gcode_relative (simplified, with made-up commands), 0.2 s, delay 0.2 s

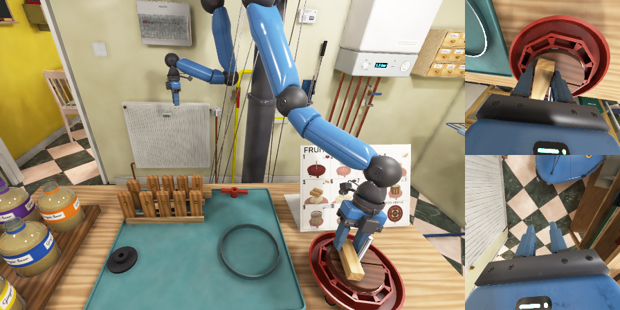R 284 -267 200, 0 0 -100, 0 100 0, 30. L 52 768 113, 21 12 -97, -85 51 -13, 40. Base. Camera 508 967 617, -37 -76 -53, -91 41 5

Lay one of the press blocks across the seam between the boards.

T2 G91 G1 X5.5 Y-7.8 Z12.7 A0.0 B0.0 C-1.5 S44.9
